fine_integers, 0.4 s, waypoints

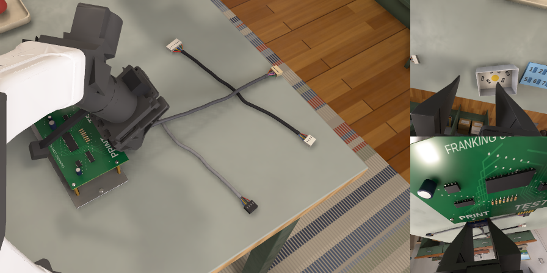R 275 -90 28, 51 4 -86, -7 100 1, 31. L 397 294 112, -2 -6 -100, -7 100 -6, 75. Camera 160 -469 657, 30 44 -85, 87 -49 6
27536,-8958,2843,-937,26064,356,3081,39718,29366,11152,1156,-31170,947,7500

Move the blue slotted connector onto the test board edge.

31591,-7455,4930,67,24531,987,2081,39720,29366,11152,1156,-31171,947,7500
